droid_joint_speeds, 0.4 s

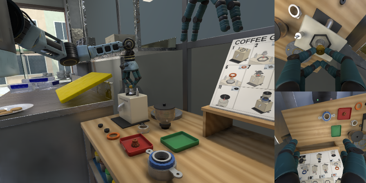R joints 98 12 -74 57 -93 109 136, 565 -78 389, 0 0 -100, 0 100 0, 112, tips 19 -66 131, 19 66 131, -19 66 131, -19 -66 131. L joints 55 56 -44 75 -117 96 137, 542 444 204, 7 6 -100, -63 78 0, 18, tips 18 17 130, 19 -17 131, -19 -6 127, -19 6 127. Torso joints 738. Base. Camera 256 -387 324, 35 92 -18, 93 -36 -6

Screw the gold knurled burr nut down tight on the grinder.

[0.00, 0.00, 0.00, 0.00, 0.00, 0.00, 0.00, 0.00, 0.000, 0.000, 0.000, 0.000, 0.000, 0.000, 0.000, 0.000, 0.000, 0.000, 0.000, 0.000, 0.01, -0.02, 0.00, -0.03, 0.01, 0.01, -0.01, 0.98, 0.000, 0.000, 0.000, 0.000, 0.000, 0.000, 0.000, 0.000, 0.000, 0.000, 0.000, 0.000, 0.000, 0.000, 0.000, 0.000]
